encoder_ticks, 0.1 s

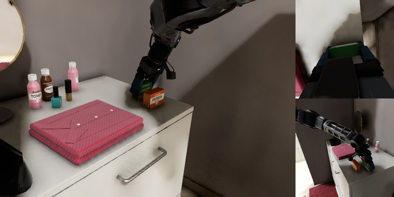R joints -10 68 100 63 130 60 112, 986 -234 818, 42 0 -91, 1 -100 0, 84. Torso joints 422. Camera 434 451 1139, 56 -74 -38, -78 -63 6
1932,2823,3188,2765,3529,2731,3324,84,422

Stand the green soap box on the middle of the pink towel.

1920,2831,3184,2793,3530,2749,3317,74,421
